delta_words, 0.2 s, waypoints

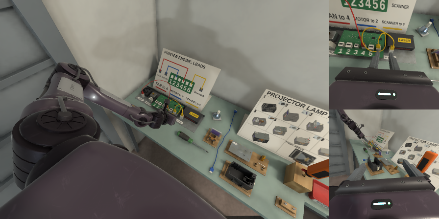R 482 583 -32, -36 7 93, 88 -31 36, 110. L 50 670 485, 45 64 62, 82 -1 -58, 27. Base. Head 40 52. Camera 759, 0 79 61, 100 0 0

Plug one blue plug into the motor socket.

R right 1 L right 21 up 12 near 36 tipnear 8 tipleft 5 B501500500
